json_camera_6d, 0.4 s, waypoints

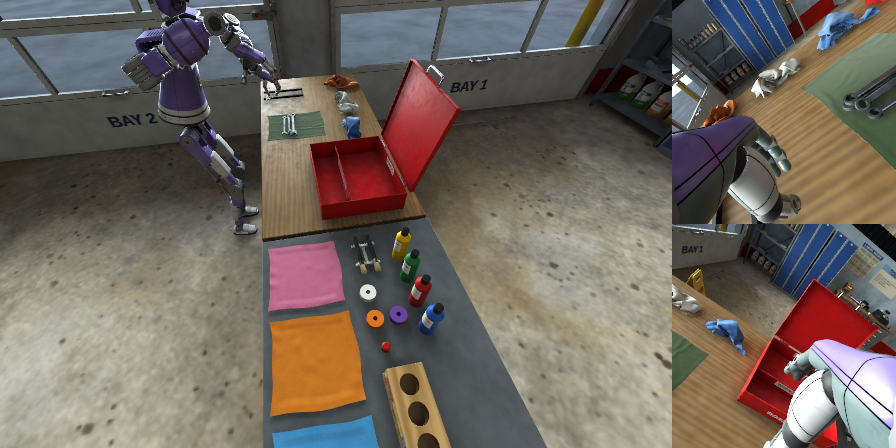R -296 -558 1089, 2 64 77, 99 -10 6, 96, tips 15 -12 123, 21 106 124, 4 106 125, -13 107 122. L -390 -802 1725, 2 64 77, -99 11 -7, 30, tips 15 -24 124, 21 -69 126, 4 -70 126, -12 -69 122. Base. Camera 1734, -2 -64 -76
{"right": {"position": [-0.296, -0.558, 1.089], "rotation": [-0.117, -0.759, 0.640, 0.993, -0.101, 0.062], "gripper": 0.096, "thumb": [0.015, -0.012, 0.123], "index": [0.021, 0.106, 0.124], "middle": [0.004, 0.106, 0.125], "ring": [-0.013, 0.107, 0.122]}, "left": {"position": [-0.390, -0.802, 1.725], "rotation": [0.129, 0.759, -0.638, -0.991, 0.112, -0.067], "gripper": 0.030, "thumb": [0.015, -0.024, 0.124], "index": [0.021, -0.069, 0.126], "middle": [0.004, -0.070, 0.126], "ring": [-0.012, -0.069, 0.122]}, "base": [0.000, 0.000, 0.000]}

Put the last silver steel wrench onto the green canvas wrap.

{"right": {"position": [-0.296, -0.558, 1.089], "rotation": [-0.117, -0.758, 0.641, 0.993, -0.100, 0.063], "gripper": 0.096, "thumb": [0.015, -0.012, 0.123], "index": [0.021, 0.106, 0.124], "middle": [0.004, 0.106, 0.125], "ring": [-0.013, 0.107, 0.122]}, "left": {"position": [-0.441, -0.869, 1.800], "rotation": [0.130, 0.760, -0.637, -0.991, 0.111, -0.070], "gripper": 0.030, "thumb": [0.015, -0.024, 0.124], "index": [0.021, -0.069, 0.126], "middle": [0.004, -0.070, 0.125], "ring": [-0.012, -0.070, 0.122]}, "base": [0.000, 0.000, 0.000]}
